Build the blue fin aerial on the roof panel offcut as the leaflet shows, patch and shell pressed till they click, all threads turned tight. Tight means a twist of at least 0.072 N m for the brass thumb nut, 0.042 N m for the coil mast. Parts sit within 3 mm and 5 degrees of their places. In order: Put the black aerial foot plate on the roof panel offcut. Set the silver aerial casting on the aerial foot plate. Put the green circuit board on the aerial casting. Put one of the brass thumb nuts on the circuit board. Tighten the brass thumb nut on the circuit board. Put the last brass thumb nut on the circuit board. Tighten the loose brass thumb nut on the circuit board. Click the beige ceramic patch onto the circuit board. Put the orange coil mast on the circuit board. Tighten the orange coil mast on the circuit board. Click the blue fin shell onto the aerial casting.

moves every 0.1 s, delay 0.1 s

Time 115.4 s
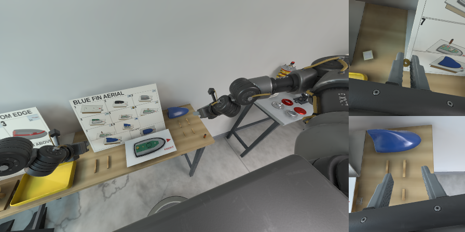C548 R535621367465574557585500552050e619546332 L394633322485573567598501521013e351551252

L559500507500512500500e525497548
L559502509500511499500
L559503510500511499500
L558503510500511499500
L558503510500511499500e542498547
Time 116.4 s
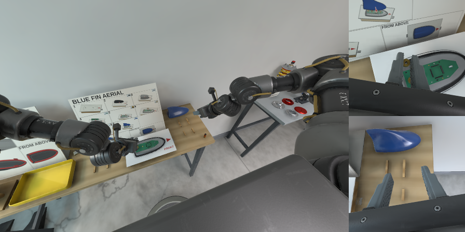C549 R535621367465574557585500552050e619545332 L455636330511572568599500484013e393552298

L551506501500508500500
L542505500500506500500
L529503500500504500500
L517502499
L508500499500501499500
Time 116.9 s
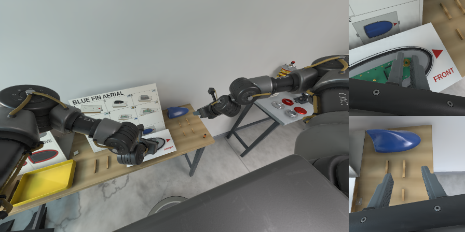C549 R535621367465574557585500552050e619545332 L474638330517572567597500474013e410554305

hold
hold
hold
L500501500
L500503500
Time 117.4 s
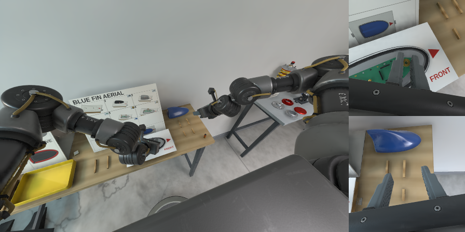C549 R535621367465574557585500552050e619545332 L475638330518572567596500474013e410554305

L500505500
L499505500
L499505500
L500504500
L500503500
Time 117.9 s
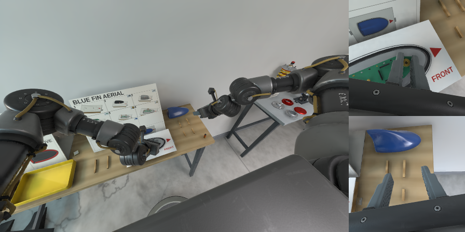C549 R535621367465574557585500552050e619545332 L475641330518572567596500474013e409557305

L500502500
L500500500
hold
hold
hold
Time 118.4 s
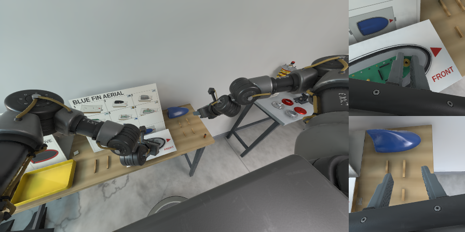C549 R535621367465574557585500552050e619545332 L475641330518572567596500474013e409557305

hold
hold
L500500500500500500510
L500500500500500500508
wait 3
L500501499496495500500e514499504
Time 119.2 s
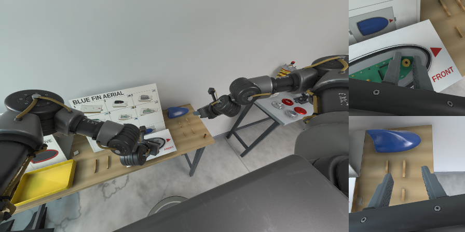C549 R535621367465574557585500552050e619545332 L475641330518572567596500474021e409557304

L500501499491485501500
L500501500488478502500
L500499500487475502500e549477510
L498501498483469500500e547465505
L497501497479460497500e539467502
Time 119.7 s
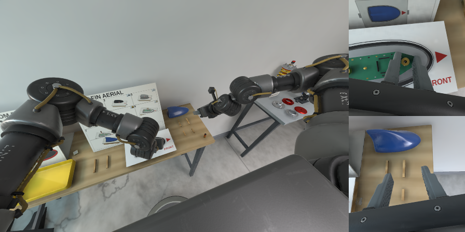C549 R535621367465574557585501552050e619545332 L474641330498584555600499505021e425552308

L498501496476454493500
L500501496476451488500e497498500
L500502498479452483500e482501499
L500502499482452480500
L500501499488453483500
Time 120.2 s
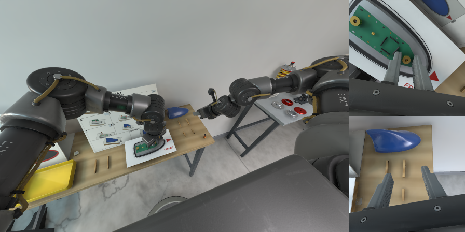C549 R535622367465574557585500552050e619545332 L474643329490599509562499578021e431545309

L499500499495453491500e482508498
L500501499499453497500e496499499
L501500500501452500500
L501500500500451500500e500498500
L500500500500451500500
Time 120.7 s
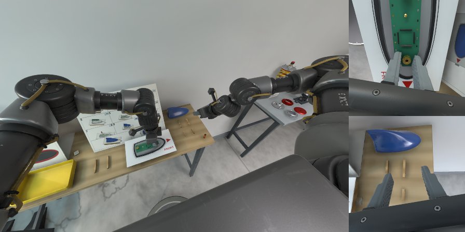C549 R535622367465574557585500552050e619546332 L474643329500600500482500598021e423549308

L499499500500451500500e500500500
L500500499500452500500e501501500
L500500500500452500500
L500500499500452500489e497507500
L499500500500464500500
